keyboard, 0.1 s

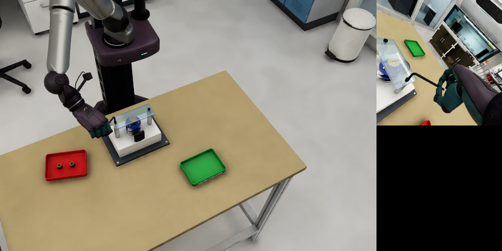R -240 1073 745, 14 98 -14, 84 -20 -51, 0, tips 18 37 105, 20 51 108, 7 45 62, -10 43 56, -22 42 51. Base. Camera 1255, 4 80 60, 100 -5 0

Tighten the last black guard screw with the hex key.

> a3 f1 e1
